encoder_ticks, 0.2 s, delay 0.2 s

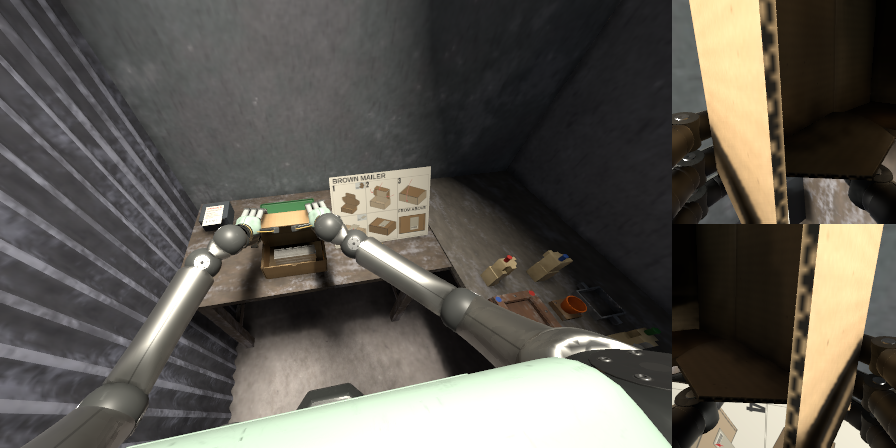R joints 30 18 -49 95 1 -65 42, 682 -38 198, 75 9 -65, 64 14 76, 65, tips 0 -43 145, 23 43 147, 0 40 147, -23 40 147. L joints 19 24 -26 101 -18 -58 43, 684 169 198, 76 -9 -65, -63 14 -76, 64, tips 0 43 145, 23 -41 147, 0 -39 146, -23 -39 146. Torso joints 921. Base. Camera 132 -12 795, 65 -11 -75, -17 -99 0
2388,2247,1490,3128,2059,1305,2524,65,0,-43,145,23,43,147,0,40,147,-23,40,147,2262,2326,1749,3195,1842,1384,2535,64,0,43,145,23,-41,147,0,-39,146,-23,-39,146,921,0,0,2048

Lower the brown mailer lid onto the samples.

2450,2334,1130,3124,2540,1474,2432,26,0,-18,140,23,22,144,0,22,144,-23,23,144,2180,2423,1543,3218,2297,1627,2356,41,0,28,143,23,-27,145,0,-27,145,-23,-27,145,921,0,0,2048
